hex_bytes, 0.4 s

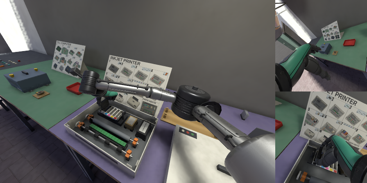R -156 340 407, -26 95 16, 50 -1 87, 30, tips 14 15 124, 15 74 125, 6 45 63, -10 43 56, -22 42 51. L -520 65 205, -12 94 32, 32 34 -89, 96, tips 15 12 123, 21 -106 124, 4 -106 125, -13 -107 122, -28 -104 102. Base. Camera 439, 3 56 83, 100 -6 0

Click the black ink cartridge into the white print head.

7EF8038267E784C7B6D95800800800800800800800800800800800800800800800800800800800800800000800800800800800800800800800800800800800800800800800800
